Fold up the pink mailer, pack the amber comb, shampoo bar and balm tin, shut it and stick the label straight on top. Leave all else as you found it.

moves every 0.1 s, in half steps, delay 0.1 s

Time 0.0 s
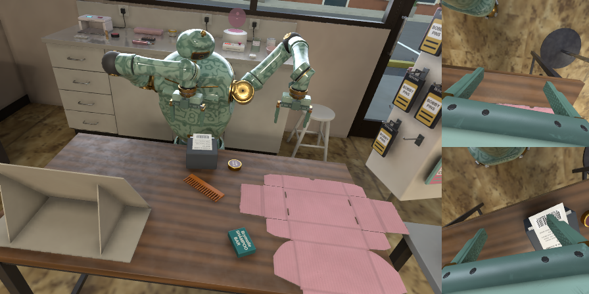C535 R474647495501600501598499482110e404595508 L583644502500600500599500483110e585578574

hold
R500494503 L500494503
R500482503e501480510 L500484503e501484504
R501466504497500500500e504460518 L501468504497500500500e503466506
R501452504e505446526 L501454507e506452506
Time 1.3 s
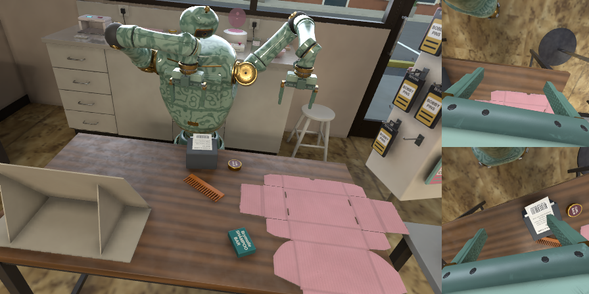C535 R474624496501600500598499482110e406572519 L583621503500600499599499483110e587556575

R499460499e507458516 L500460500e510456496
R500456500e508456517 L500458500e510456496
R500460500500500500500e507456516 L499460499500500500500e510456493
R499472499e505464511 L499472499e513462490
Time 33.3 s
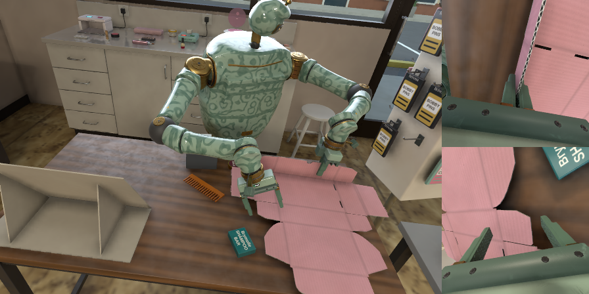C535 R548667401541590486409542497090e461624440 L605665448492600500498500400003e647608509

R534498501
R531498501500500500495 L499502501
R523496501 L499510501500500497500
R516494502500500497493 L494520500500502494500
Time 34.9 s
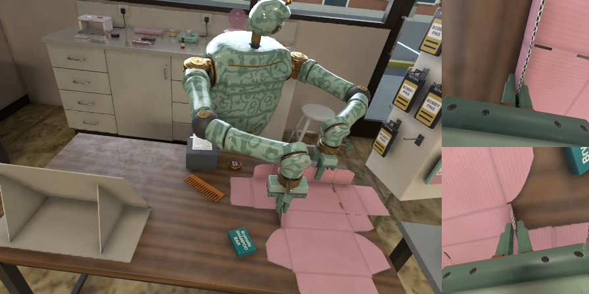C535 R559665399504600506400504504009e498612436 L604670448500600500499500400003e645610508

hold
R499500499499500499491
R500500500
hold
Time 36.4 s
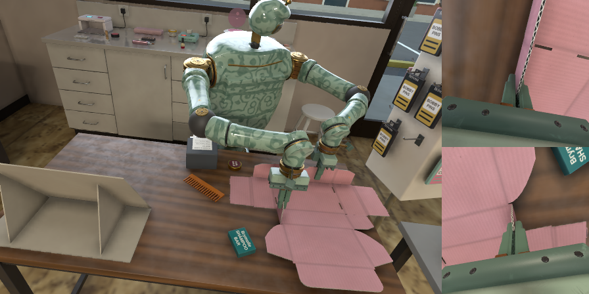C535 R560662402500599486400500504002e493611435 L604670448500600500498500400003e645610508

R500492514465500501500
R501492516465500501500 L501504501500500500500
R500494517463500502500
R501494518463498502500
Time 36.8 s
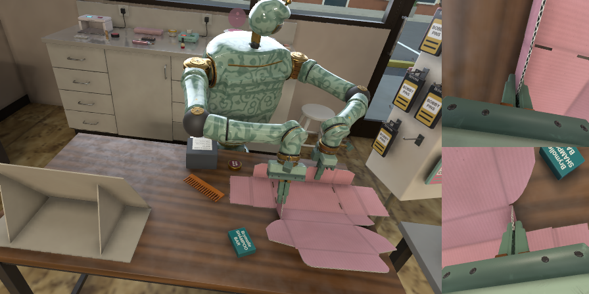C535 R560661405499592461400501504002e489610435 L604670448499600500498500400003e645610508

R501494518465498501500
R501496518466498502500
R502498517466500502500
R502498517466500502500
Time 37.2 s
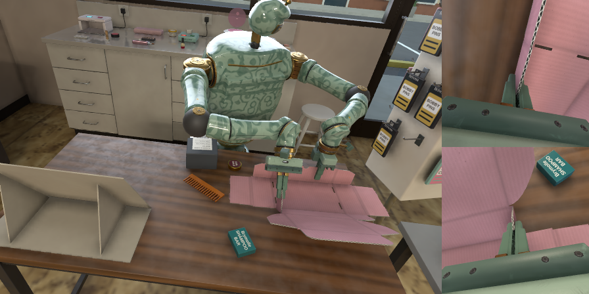C535 R559660408498579438400500504002e489610435 L604670448499600500498500400003e646610508

R501500518466498502500
R502500517467498501500
R503500511479498501500
R501500504
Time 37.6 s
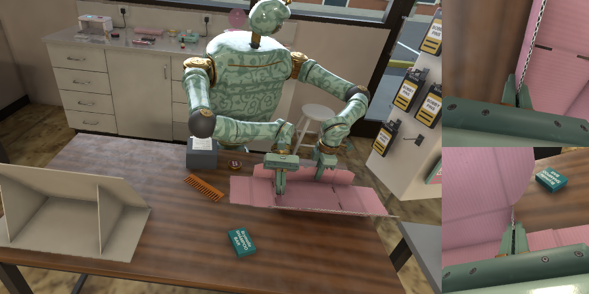C535 R560659411497563423400500504002e494612436 L604670448499600500498500400003e646610508

hold
hold
R501508516514500500506
R502514531528500501500
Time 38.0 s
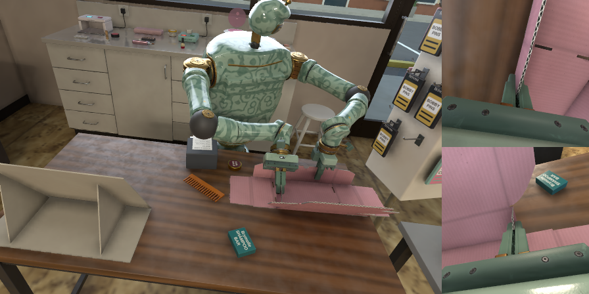C535 R560659412497559419400500504002e494612436 L604670448499600500498500400003e646610508

R502522542538498500500
R503526541540498498506
R503528535541498500500
R503530530538498500500
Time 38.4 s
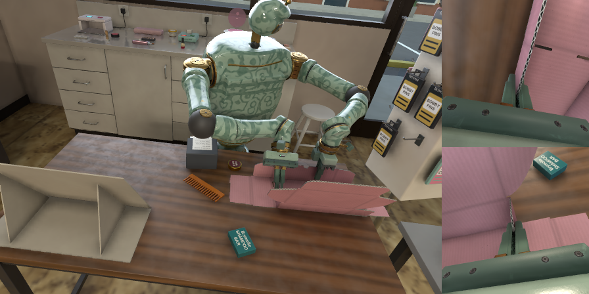C535 R560662418497574432400501504003e493612435 L604670449499600500497500400003e646610508

R502534523530498499500
R502538517521498499500
R501540507
R500540500507498502500
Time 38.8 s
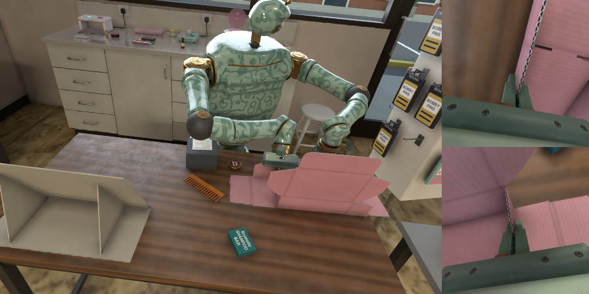C535 R560667423498585447400501505003e491614436 L604670449499600500497500400003e646610508

R499538496
R497534494
R497524494
hold
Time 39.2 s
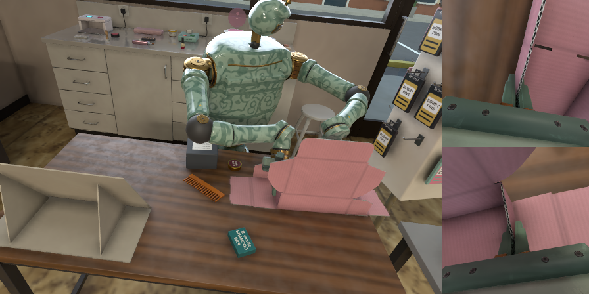C535 R560672423499586449400501503003e491618436 L604670449499600499498499400003e646610508

hold
R497480494501500501490 L501476501
R497454494 L500448503
R494436497500498500500 L496434507501500499500
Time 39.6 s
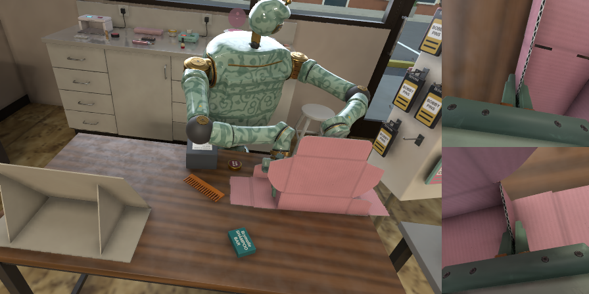C535 R560673423499586450400501503003e491618436 L604670449499600499499499400003e646609508

R490442501499494501500 L487442518503496500500
R484462504499486501500 L472464532503488500500
R479482507499480501500 L459482547503480500500
R473496512499474501500 L448494558503474500500
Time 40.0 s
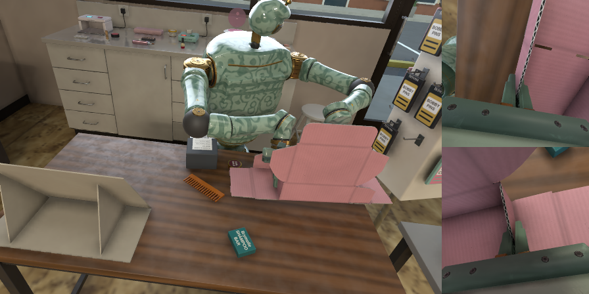C535 R559662423502587451400501497002e488611435 L601658451499600499504499400003e647601508

R473498512497472503500 L442498561503472500500
R474500513497472503500 L441500559504472499500
R477502514499472501500 L442500558506474500500
R481502509499476501500 L452500548506480500500
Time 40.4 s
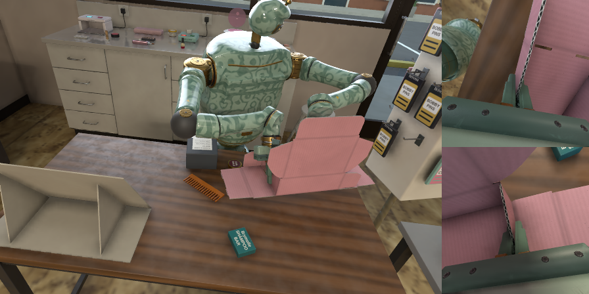C535 R554661427512587452403501477002e478613435 L590657462500600498525498403003e646597508

R487500504496484501500 L467500535504486502500
R493498498 L483500519
L494500511
R497500494497502500500
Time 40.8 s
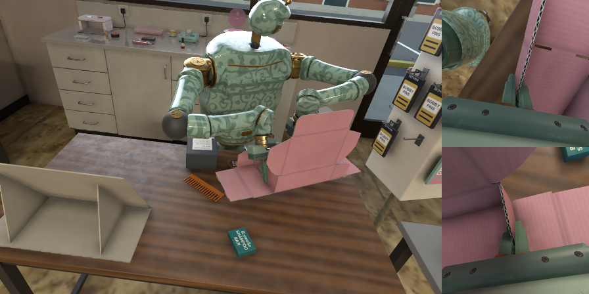C535 R552661429518587454407501464002e473614435 L583657469499600499537499407003e645594506

R497500494
hold
R497498494 L498500504503502500500
R497490494e501484501 L498490504e494486500
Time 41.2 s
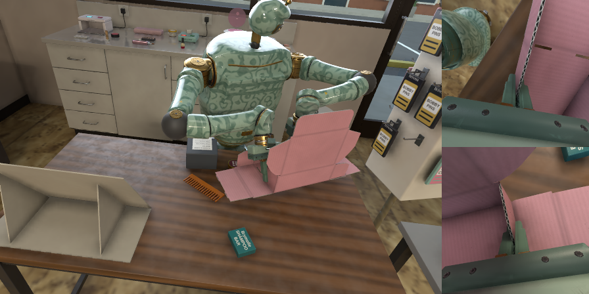C535 R552661429518587455407501464002e472614436 L582657469500600499537499407003e645594506

R497474494e500466506 L498476507e491464505
R496456496e498450510 L498458507501502499500e488444511
R496444496494502500500e498442513 L498448507e487436512
R497442494e498440513 L498442504e487434512
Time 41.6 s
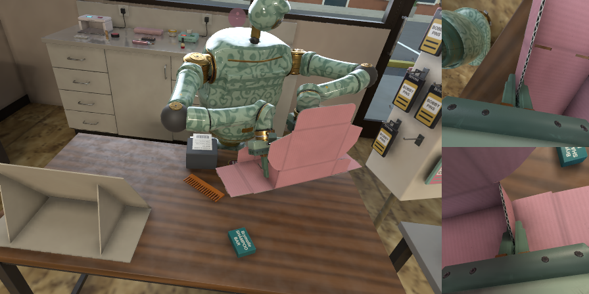C535 R552656429519587455407501464002e472608437 L582652469500600498537498407003e643587508

R499448493e501446513 L500450503e487442512
R499454493e501450513 L500456503e488448511
R497458494e501452513 L500460506e490452510
R497458494e500454511 L498458504e490454510
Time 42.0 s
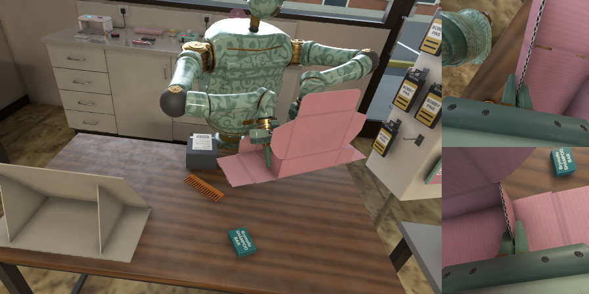C535 R552644429519587454407501464002e471596439 L582640469500600498537498407003e641575510

R497460494e500456511 L500460503e488456508
R499460493e503456511 L500460503e488456508
R499462493e503458511 L500464503e490458507
R497472494499502501500e503464511 L498472504504502502500e491466505
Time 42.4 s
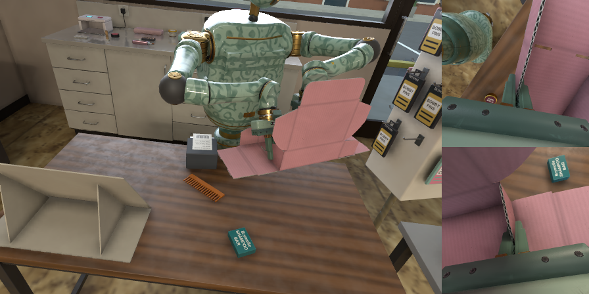C535 R552636429519587454407501464002e471587442 L582632469500600498537498407003e639565513

R497488494e503478509 Le493480501
Re501494504
hold
R499498493
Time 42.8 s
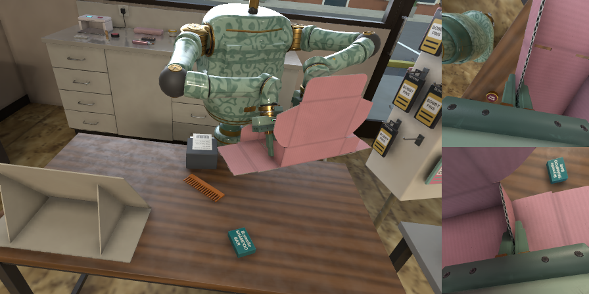C535 R552634429519587455407501464002e471582443 L582630469500600499538499407003e638560514

L501498504
hold
B500498496
B499492487
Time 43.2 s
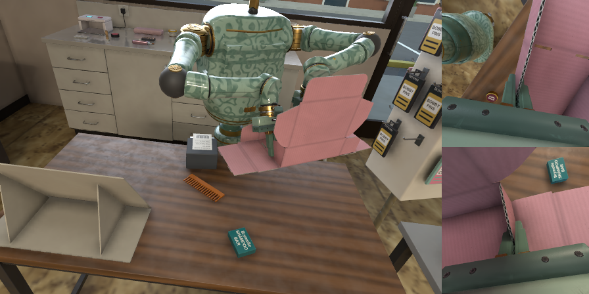C535 R552633429519587455407501464002e471582443 L582630469499600499537499407003e638560514

B497485476
B496479465
B495473454
B493468445
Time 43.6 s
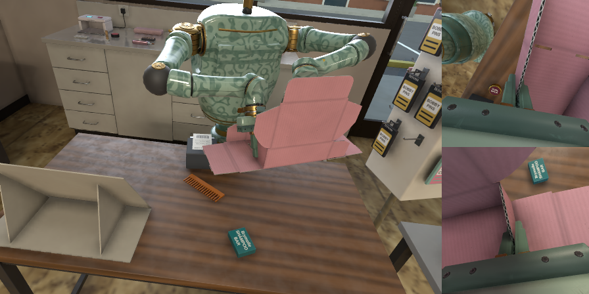C535 R535633426515587453404501471002e458582446 L568630463499600499530499405003e630560505

B492463437
B491459431
B490456425
B489453420
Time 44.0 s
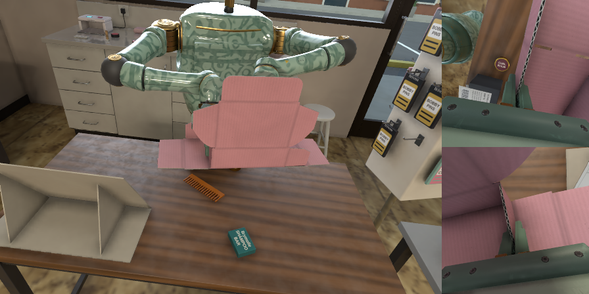C535 R494633423506587452401501489002e424582456 L534630454499600499512499401003e604560485

B489452418
B489451417
R494498497497504503500 B489452419
B489454421
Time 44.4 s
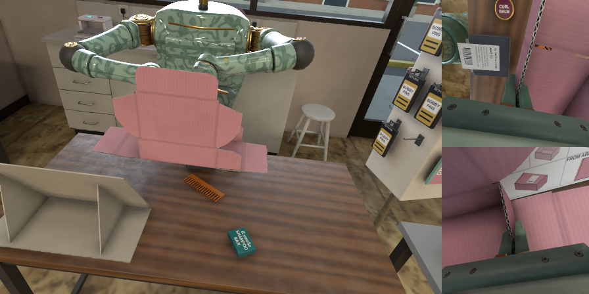C535 R441634431494587452401501513002e382582480 L487630451499600499488499401003e564560465

B489456425
B490459430
B492463437
B494467445
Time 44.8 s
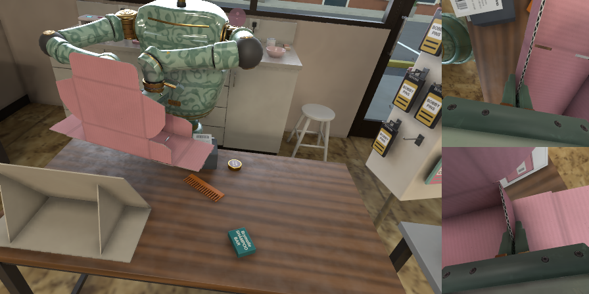C535 R402634447485587454405501532002e349582510 L451630458499600500469499405003e523560456

B495473454
B496479464
B497486475
B499492487
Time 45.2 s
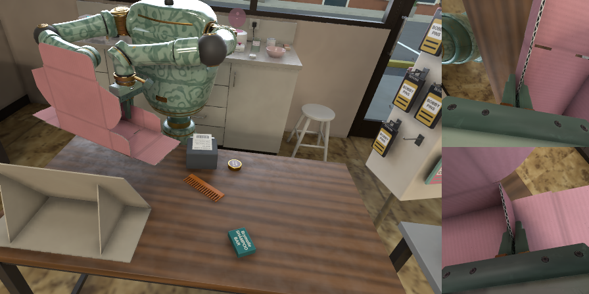C535 R374633464479587456411501546002e332582532 L424629467499600500455499410003e497560455

hold
hold
hold
hold
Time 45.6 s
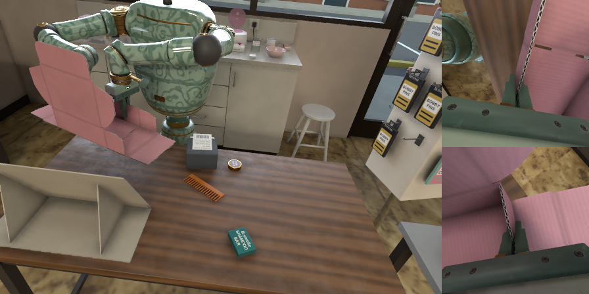C535 R372634465478587457412501547002e330582536 L422630468499600500454499411003e492560455

hold
hold
hold
R504538499500500500500 L506538500500500500500
R510576496500498500500 L507576499500498500500
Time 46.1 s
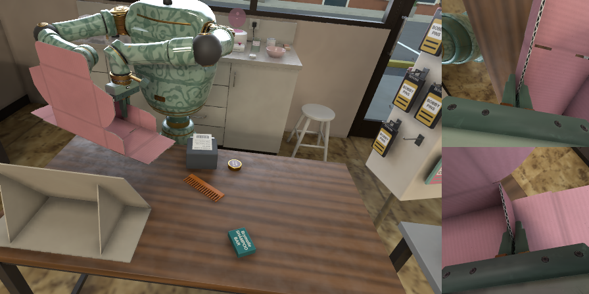C535 R372633465478587457412501547002e330582536 L422630468499600500454499411003e492560455

R513598493 L510596499
R512594492499498501500 L510594496501498501500
R510592496 L510590499
R509586497497498500500 L508586500500498500500
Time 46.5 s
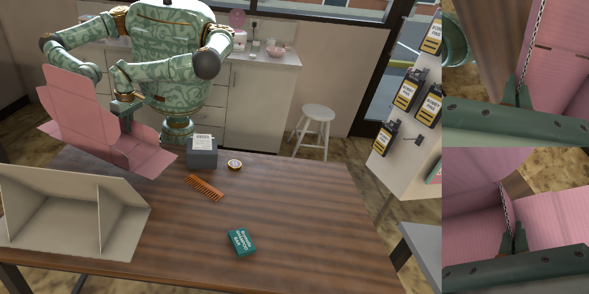C535 R374651464479588457411501546002e333592535 L424647468499600500455500410003e493572454

R506580497 L504580502
R501572499 L500572500
R503560500 L500560500
R501546501499500501500 L499546501
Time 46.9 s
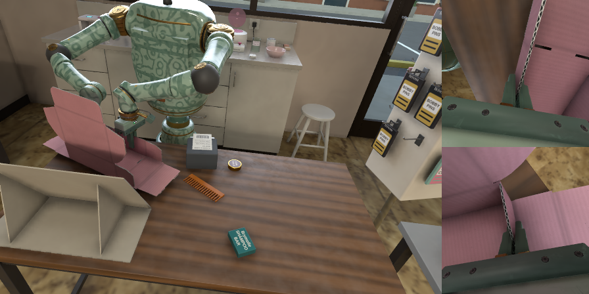C535 R375668463479588457411501545002e337602536 L425664467499600500456500410003e492584455

R501526501 L499526501
L500510503
hold
hold
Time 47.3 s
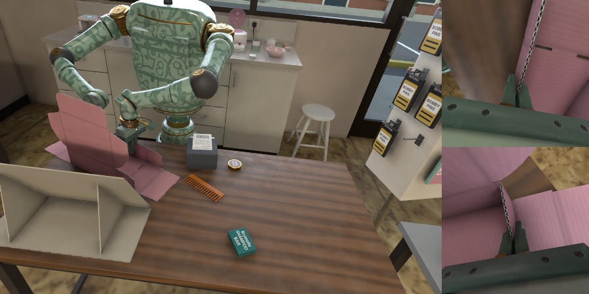C535 R375673463478586454411501545002e338605536 L425670467499600499457499410003e491588456

L499500499500500500500
hold
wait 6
R500518503 L499500499500500500522
R500526503 L503498494500500500540
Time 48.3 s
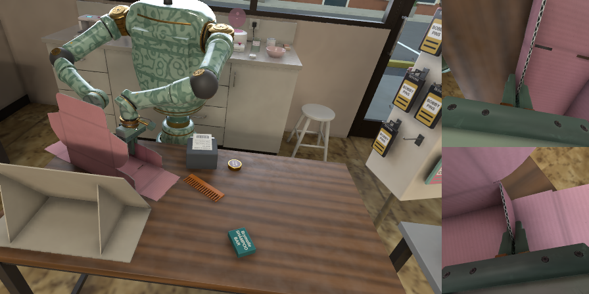C535 R375673463478586454411501545002e338605536 L425670467499600499457499410003e492588456

L522490471501502499528
L544482445503500497500
L569482440
L585486447500500500500
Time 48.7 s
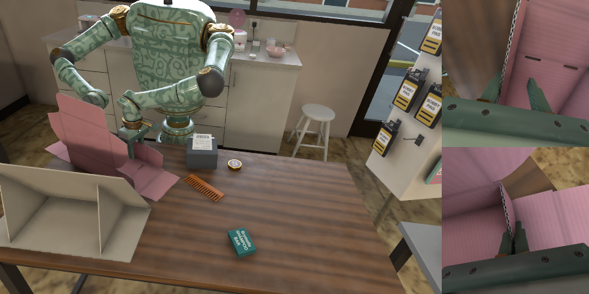C535 R375673463478586455411501545002e339605536 L431668461499600500457500410045e496586455

L583490451494500503500
L565490446489500505500
L518488444487500504500
L469484447487500504500
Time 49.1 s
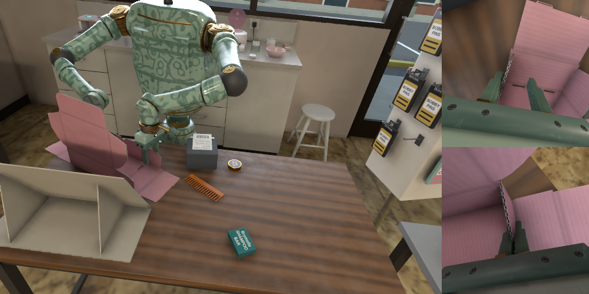C535 R375674463478586455411501546002e339605536 L447665450497600495457494410045e514583455

L433480470487500504500
L422478499489500505500
L424484531491500505500
L432496548493500504500
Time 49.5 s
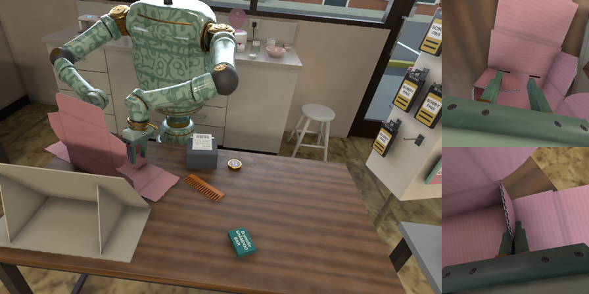C535 R375674463478586455411501546002e338605536 L434661447494599486457485411045e507582454

L452508554
R500526503 L472514549
L488510531
hold
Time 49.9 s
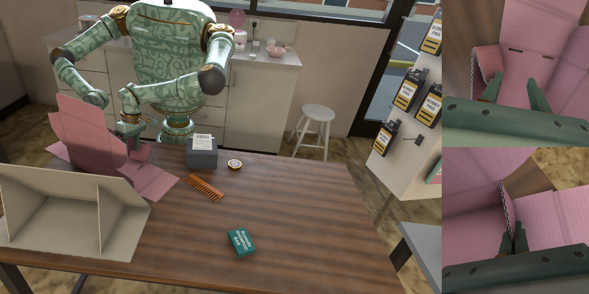C535 R375674463478586455411501546002e339605536 L426663457492598484457482411045e497583455

hold
hold
L499502499
hold
L496504496
